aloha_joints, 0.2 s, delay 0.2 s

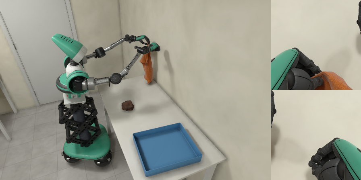R joints 92 10 -32 50 44 -43 -2, 799 -79 459, 65 27 -71, 65 27 71, 0, tips 14 48 119, 24 53 126, 4 49 125, -13 51 122, -27 53 110. L joints 97 19 -51 52 57 -37 6, 798 102 460, 66 -26 -70, -65 26 -71, 1, tips 15 -39 125, 22 -56 127, 2 -54 128, -13 -48 122, -28 -49 109. Torso joints 239. Base. Camera 49 -1519 1123, 28 77 -57, 93 -36 -3
[1.696, 0.335, -0.890, 0.907, 0.991, -0.651, 0.101, 0.01, 0.015, -0.039, 0.125, 0.022, -0.056, 0.127, 0.002, -0.054, 0.128, -0.013, -0.048, 0.122, -0.028, -0.049, 0.109, 1.601, 0.172, -0.558, 0.872, 0.775, -0.752, -0.041, 0.00, 0.014, 0.048, 0.119, 0.024, 0.053, 0.126, 0.004, 0.049, 0.125, -0.013, 0.051, 0.122, -0.027, 0.053, 0.110, 0.239, 0.000, 0.000, 0.000]

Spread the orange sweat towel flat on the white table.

[1.696, 0.336, -0.890, 0.909, 0.991, -0.650, 0.102, 0.00, 0.022, -0.084, 0.097, 0.019, -0.025, 0.112, 0.006, -0.034, 0.117, -0.013, -0.047, 0.122, -0.028, -0.050, 0.109, 1.601, 0.172, -0.558, 0.872, 0.775, -0.752, -0.040, 0.00, 0.009, 0.042, 0.121, 0.024, 0.052, 0.125, 0.004, 0.049, 0.125, -0.013, 0.051, 0.122, -0.027, 0.053, 0.110, 0.239, 0.000, 0.000, 0.000]
